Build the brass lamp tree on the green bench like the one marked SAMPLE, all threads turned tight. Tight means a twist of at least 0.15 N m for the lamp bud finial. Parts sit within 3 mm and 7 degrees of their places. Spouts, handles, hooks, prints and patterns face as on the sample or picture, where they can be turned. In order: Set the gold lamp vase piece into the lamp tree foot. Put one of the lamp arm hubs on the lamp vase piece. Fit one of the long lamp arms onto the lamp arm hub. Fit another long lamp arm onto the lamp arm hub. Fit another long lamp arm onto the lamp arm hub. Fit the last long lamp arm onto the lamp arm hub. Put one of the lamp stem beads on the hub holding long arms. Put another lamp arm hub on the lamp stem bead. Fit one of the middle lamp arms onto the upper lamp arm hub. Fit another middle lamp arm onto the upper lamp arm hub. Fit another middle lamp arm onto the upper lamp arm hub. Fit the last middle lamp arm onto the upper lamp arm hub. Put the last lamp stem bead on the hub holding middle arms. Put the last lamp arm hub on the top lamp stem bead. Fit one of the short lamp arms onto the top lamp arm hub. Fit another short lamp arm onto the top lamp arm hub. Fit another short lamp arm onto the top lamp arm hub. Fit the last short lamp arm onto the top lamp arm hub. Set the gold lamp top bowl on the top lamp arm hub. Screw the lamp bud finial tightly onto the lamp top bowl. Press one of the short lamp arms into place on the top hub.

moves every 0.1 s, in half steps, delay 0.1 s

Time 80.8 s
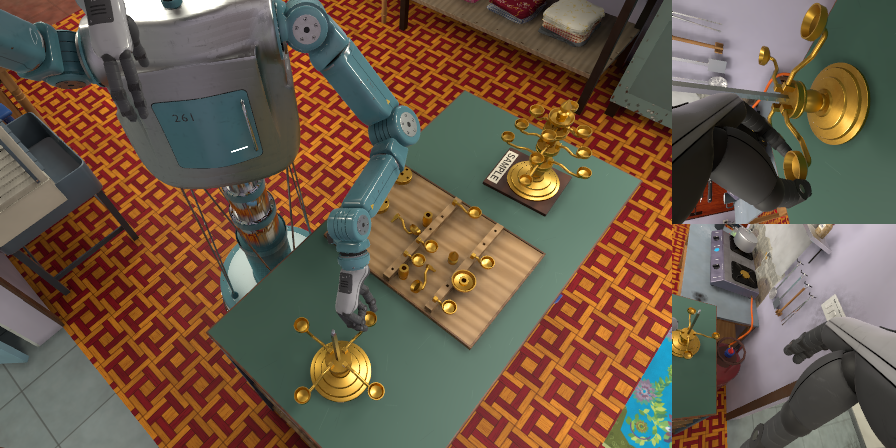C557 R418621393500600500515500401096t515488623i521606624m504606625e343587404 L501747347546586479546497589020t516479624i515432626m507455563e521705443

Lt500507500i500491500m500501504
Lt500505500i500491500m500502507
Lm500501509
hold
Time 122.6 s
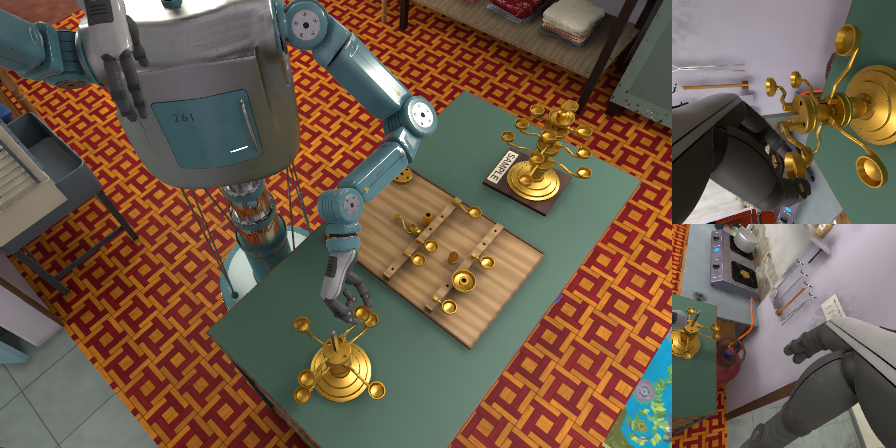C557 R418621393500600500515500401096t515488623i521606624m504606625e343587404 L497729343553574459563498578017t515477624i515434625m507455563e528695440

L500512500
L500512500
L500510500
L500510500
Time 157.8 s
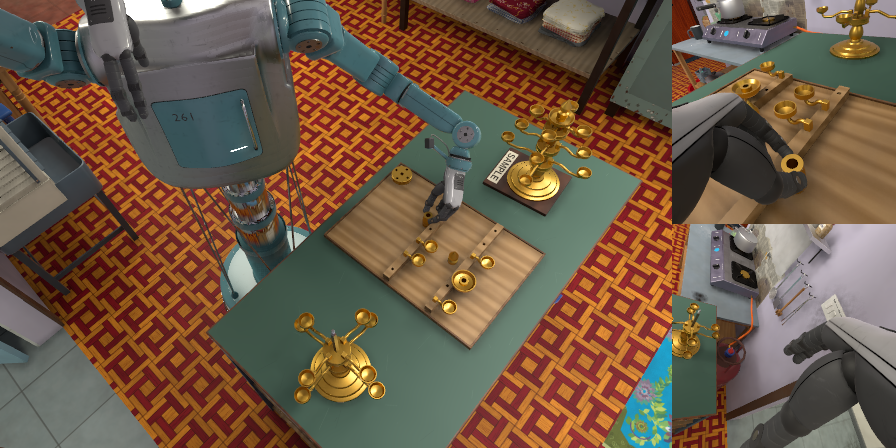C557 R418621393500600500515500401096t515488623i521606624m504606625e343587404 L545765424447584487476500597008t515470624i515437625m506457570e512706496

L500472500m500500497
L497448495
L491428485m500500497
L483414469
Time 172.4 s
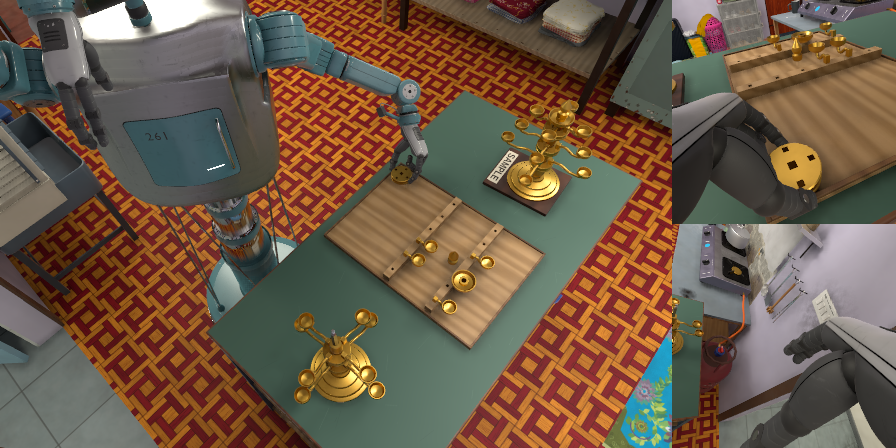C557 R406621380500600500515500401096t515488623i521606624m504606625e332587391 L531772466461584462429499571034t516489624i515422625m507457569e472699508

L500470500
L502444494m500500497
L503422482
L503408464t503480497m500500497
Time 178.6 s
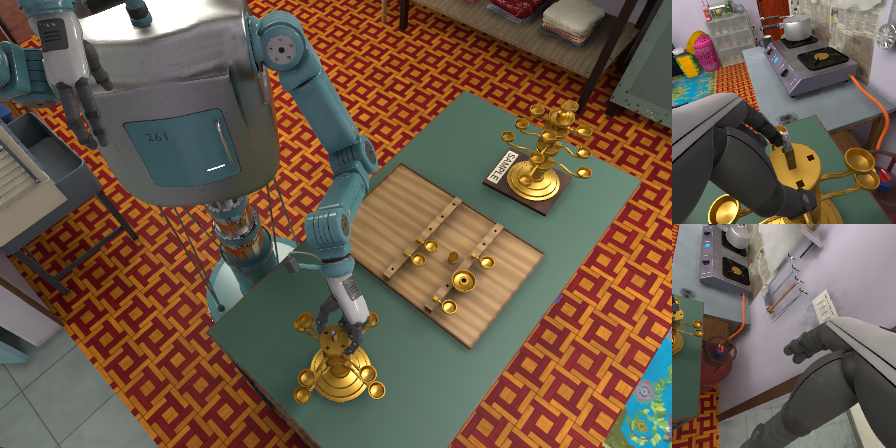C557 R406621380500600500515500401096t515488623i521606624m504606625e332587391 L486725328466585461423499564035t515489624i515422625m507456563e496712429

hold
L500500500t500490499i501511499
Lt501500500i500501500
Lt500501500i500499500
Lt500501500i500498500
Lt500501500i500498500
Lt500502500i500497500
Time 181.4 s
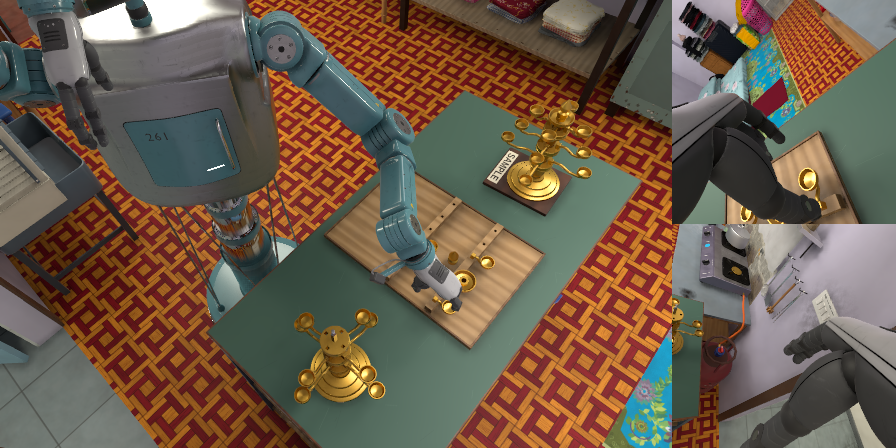C557 R406621380500600500515500401096t515488623i521606624m504606625e332587391 L542742356504599515413496550048t515497624i515411625m507456574e516699434

L535556515515496491500
L523548508510498494500
L511540505507498496500
L504526501
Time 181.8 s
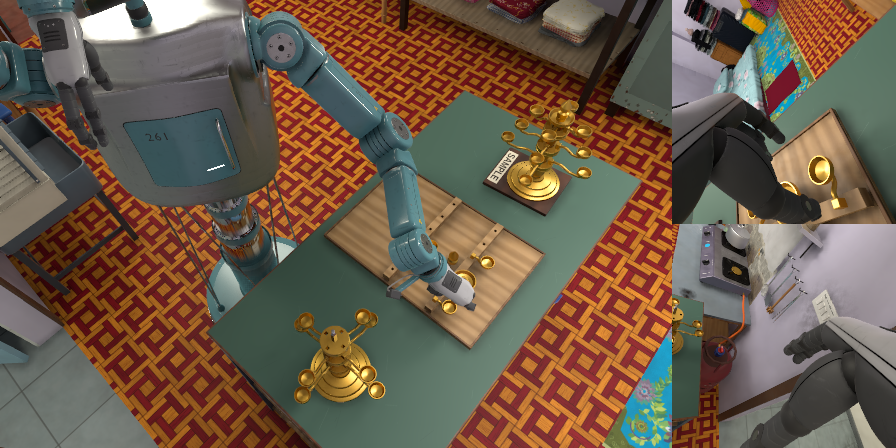C557 R406621380500600500515500401096t515488623i521606624m504606625e332587391 L549753359508596525412495547048t515497624i515411625m507456574e514700431

L500512500
hold
hold
hold
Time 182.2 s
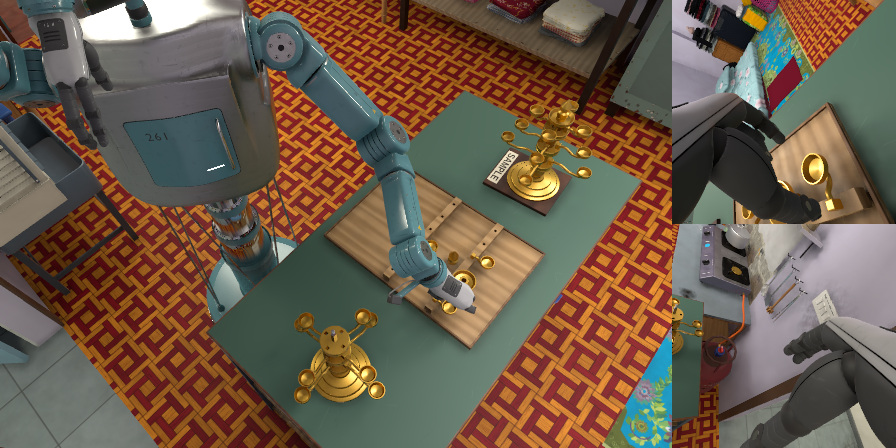C557 R406621380500600500515500401096t515488623i521606624m504606625e332587391 L549756359509596526412495546048t515497624i515411625m507456574e513701431

L500522500t500495500i501504500
L500542500499502502500
L498542499t500495500i500504500
L500530500t500496500i500505500
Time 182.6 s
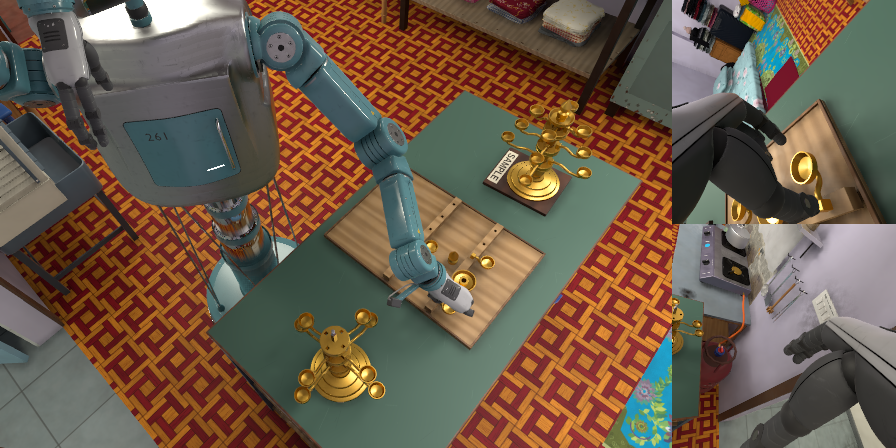C557 R406621380500600500515500401096t515488623i521606624m504606625e332587391 L549762359508596526412495547042t515492624i515414625m507456574e512702430

L500516500t500496500i500505500
Lt500496500i500505500
Lt500496500i500505500
Li500505500
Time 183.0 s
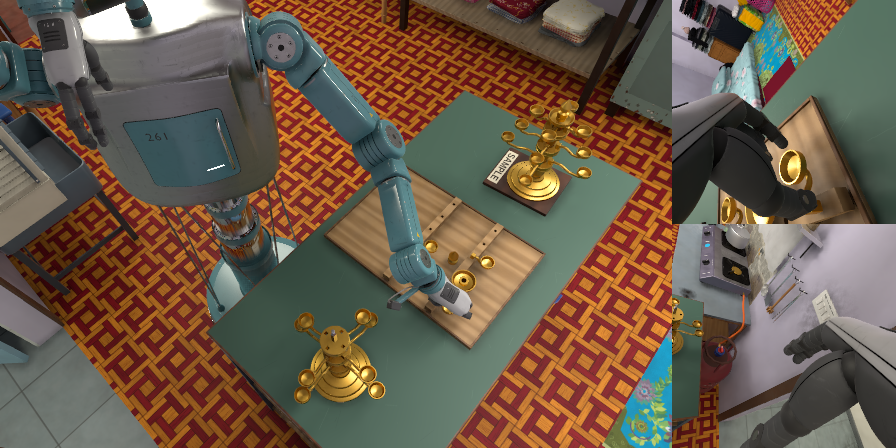C557 R406621380500600500515500401096t515488623i521606624m504606625e332587391 L549764359508596526412495547034t515488624i515420625m507456574e511702430

Lt500497500i500505500
Lt500496500i500505500
Lt500496500i500505500
Lt500496500i500505500
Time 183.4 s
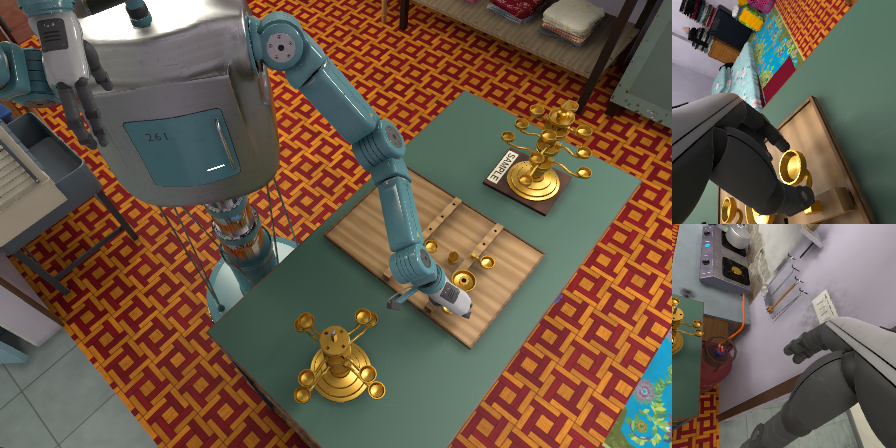C557 R406621380500600500515500401096t515488623i521606624m504606625e332587391 L549764359508596526412495547027t515484624i515427625m507456574e511702430

Lt500496500i500505500
Lt500496500i500505500
Lt500496500i500505500
Lt500495500i500501500
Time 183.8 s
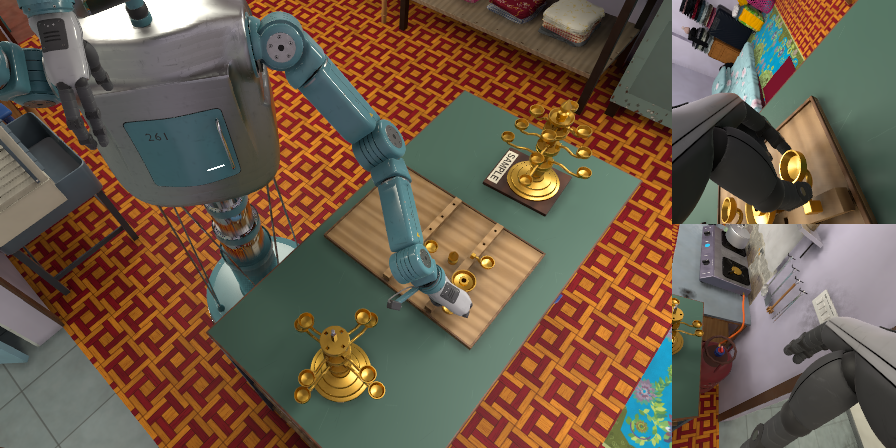C557 R406621380500600500515500401096t515488623i521606624m504606625e332587391 L549764359508596526412495547020t515479624i515431626m507456574e511702430

Lt500495500
Lt500499500i500502500
Lt500495499i501510498m500500499
Lt501488497i502517495m500500497
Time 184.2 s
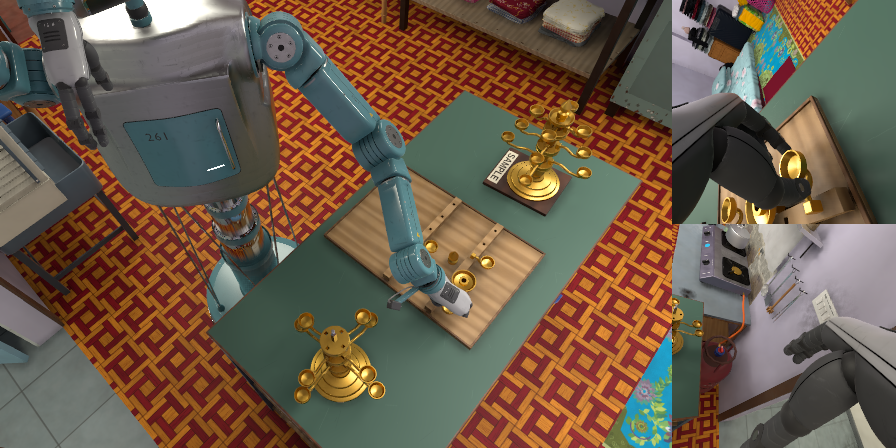C557 R406621380500600500515500401096t515488623i521606624m504606625e332587391 L549764359508596526412495547018t515477625i515432626m507456574e511702430

Lt501482495i503520493
L500490500m500500497e508492502
L498470499t501481495m500500497
L499448498500504500500i502518495m500500497
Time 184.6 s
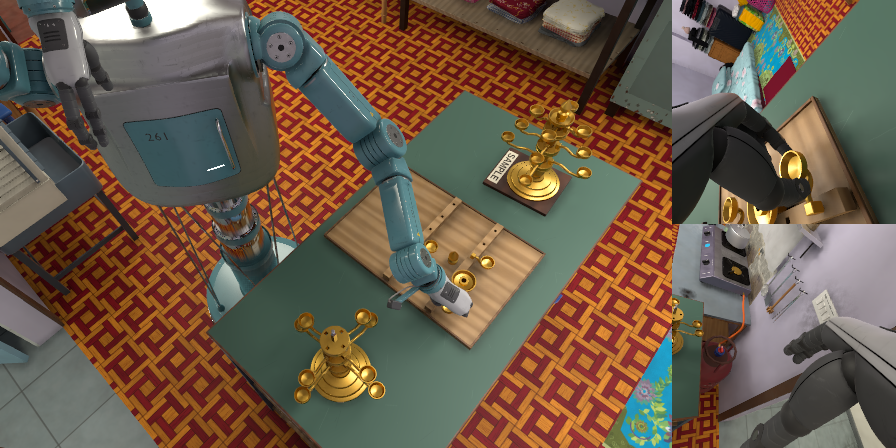C557 R406621380500600500515500401096t515488623i521606624m504606625e332587391 L549762359509596526412495547016t515477624i516434625m507456570e512701430

L496432493500510500500m500500497
L490418481500520500500
L482410464500528500500m500500497
L472410449498536499500
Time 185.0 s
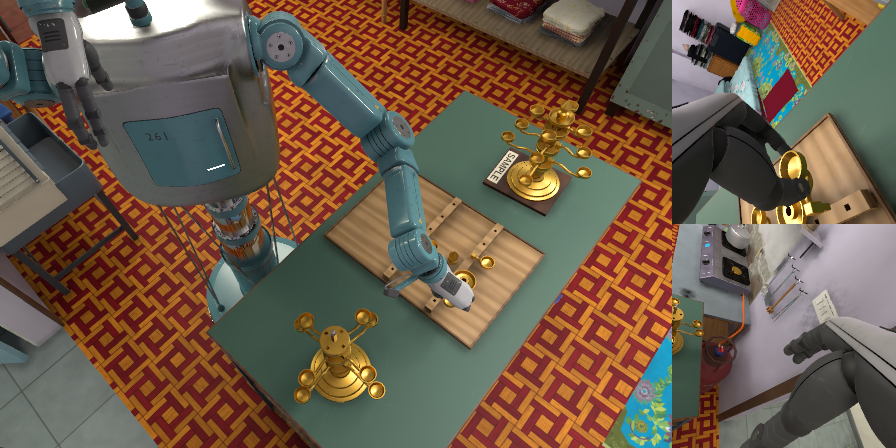C557 R406621380500600500515500401096t515488623i521606624m504606625e332587391 L547745355512596524419495559016t515477624i515434625m507456567e517697431

L461414436498542499500m500500497
L450422429500548500500
L439430424500552500500m500499497
L430438426498554499500
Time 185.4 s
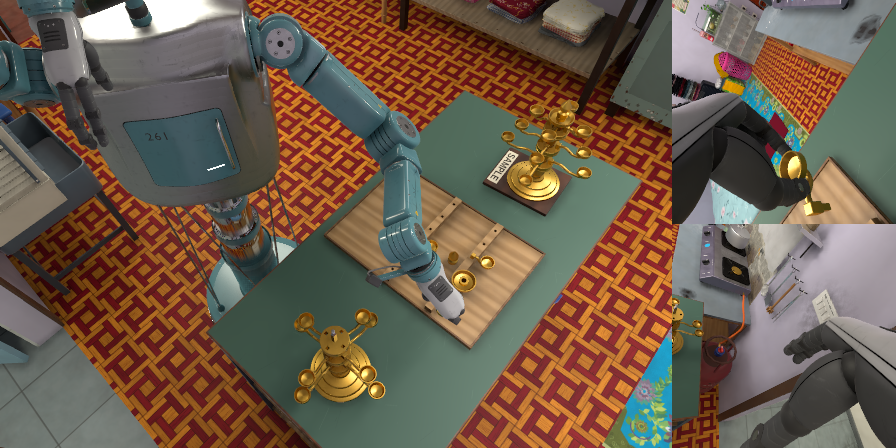C557 R406621380500600500515500401096t515488623i521606624m504606625e332587391 L538729341520596518443496582016t515477624i515434625m507456564e517693424

L424444428498556499500
L416450435498556501500
L408456439498556501500
L404460446498556501500
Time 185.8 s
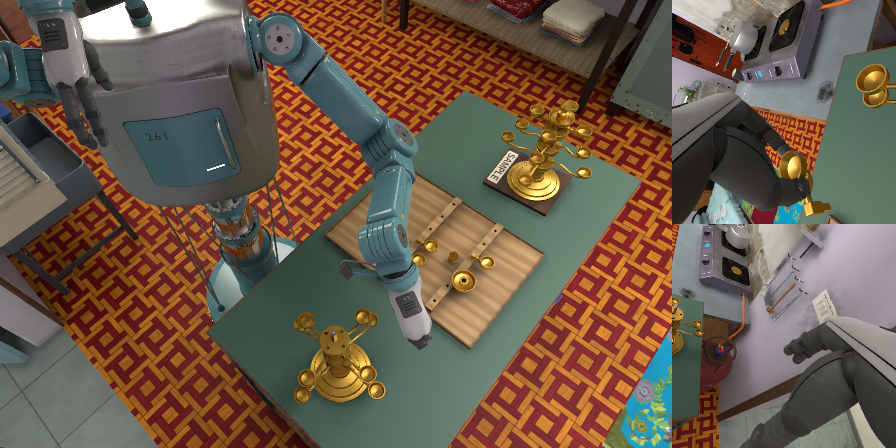C557 R406621380500600500515500401096t515488623i521606624m504606625e332587391 L520718326525596508481497598017t515477624i515434625m507455563e515690415

L399464453498554501500e485486463
L394468462498552501500
L392472470498548501500
L396478477498542501500
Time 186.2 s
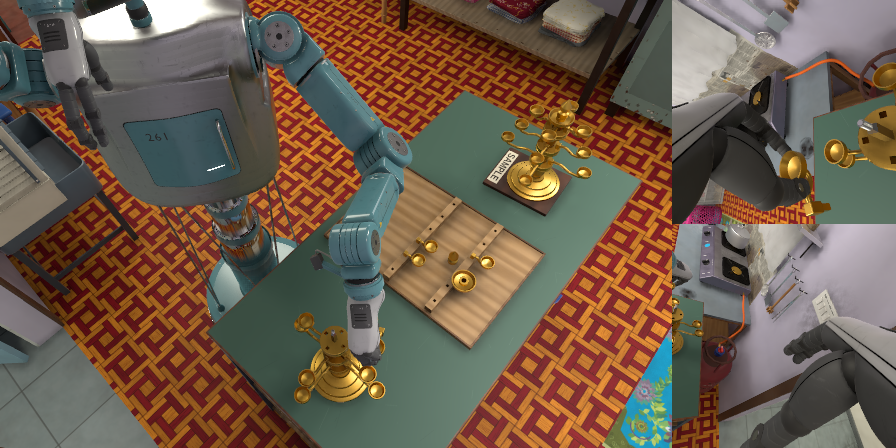C557 R406621380500600500515500401096t515488623i521606624m504606625e332587391 L498711318526597496518499598017t515477624i515434625m507455563e510687408

L404484487498534499500
L415492494500526500500
L426498499499520502500
L446506502499514502500
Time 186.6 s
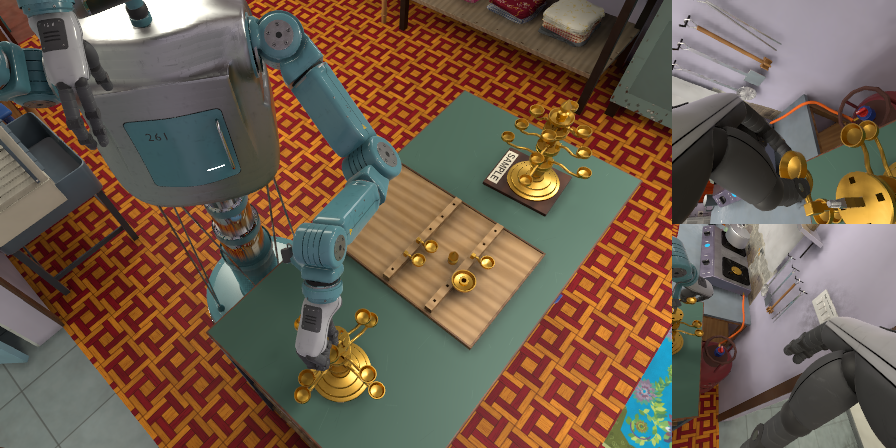C557 R406621380500600500515500401096t515488623i521606624m504606625e332587391 L480709316524597490538500592017t515477624i515434625m507455563e505688403

L470516505499508502500
L485518502
L496512501500502500500
hold
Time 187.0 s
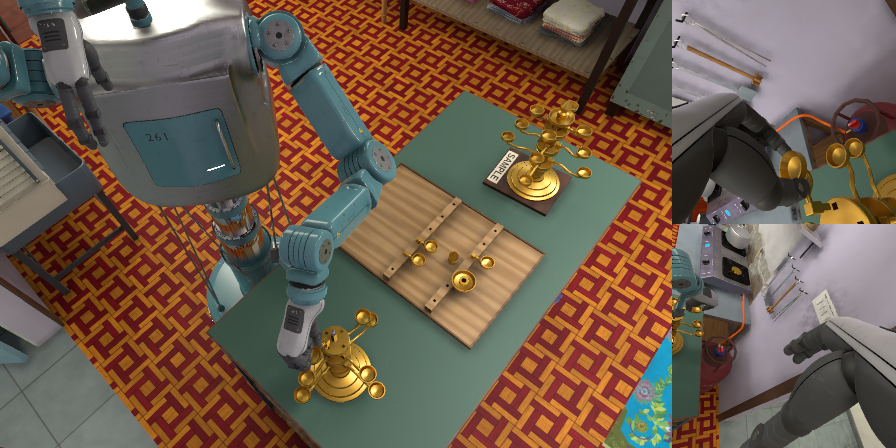C557 R406621380500600500515500401096t515488623i521606624m504606625e332587391 L475712316523597489542500591017t515477624i515434625m507455563e503690403

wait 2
L500502500
L497506497502502499500
L497510497503504497500
L497510497
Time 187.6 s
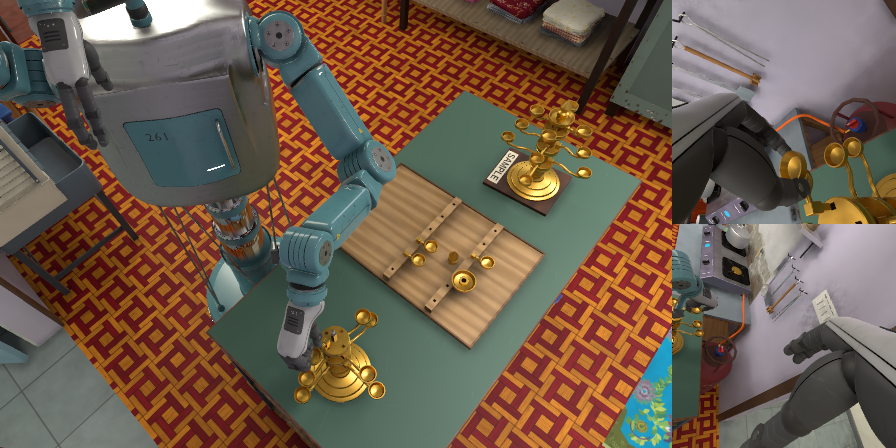C557 R406621380500600500515500401096t515488623i521606624m504606625e332587391 L475713316524597490543499590017t515477624i515434625m507455563e503690403

L500510500
L500512500
L502512501
L500512500
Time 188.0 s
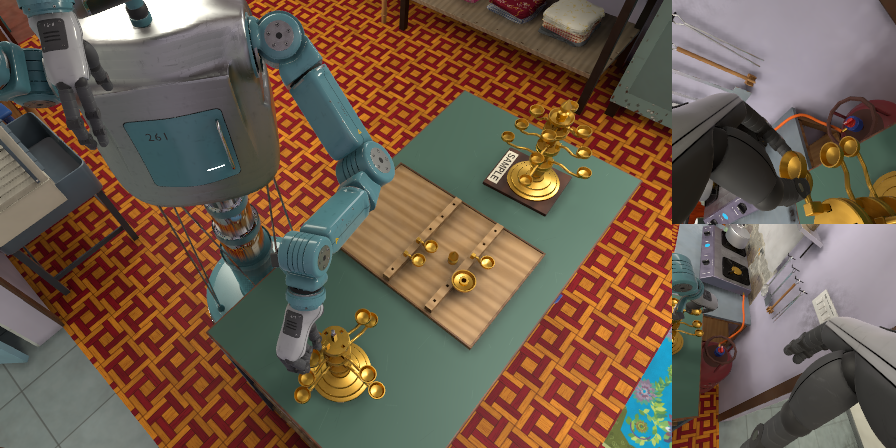C557 R406621380500600500515500401096t515488623i521606624m504606625e332587391 L475715316525596490544498590017t515477624i515434625m507455563e503691403

L500510500
L500510500
L500510500
hold
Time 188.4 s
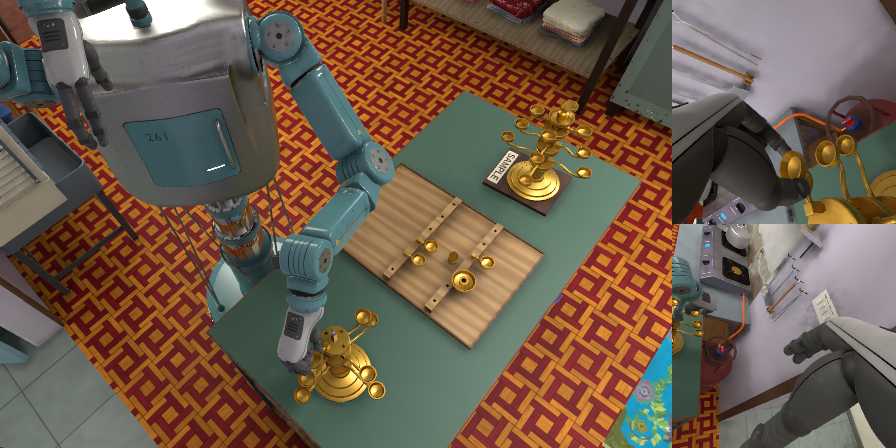C557 R406621380500600500515500401096t515488623i521606624m504606625e332587391 L475718316525596490544498590017t515477624i515434625m507455563e503691404

hold
hold
Lt501491498i501510497
Lt501500500i500501500
Lt500501500i500499500
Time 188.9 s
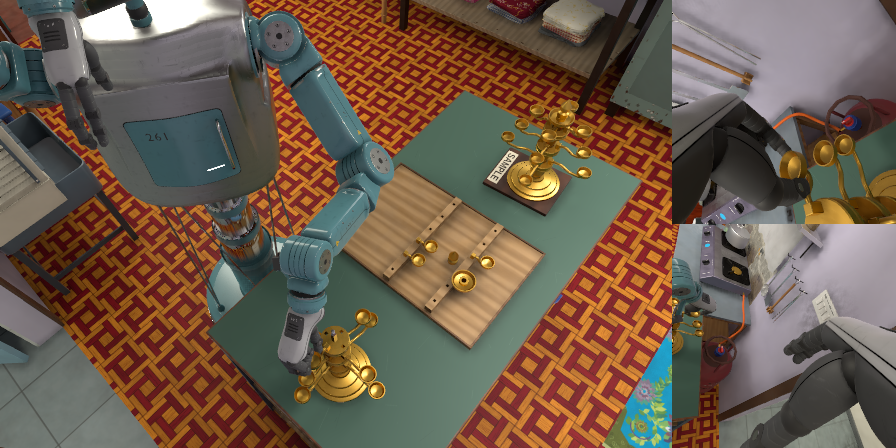C557 R406621380500600500515500401096t515488623i521606624m504606625e332587391 L475718316525596490544498590017t515477624i515434625m507455563e503691404

Lt500501500i501498500
Lt500502500i501498500
Lt500503500i500498500
Lt500508500i500490500m500501504
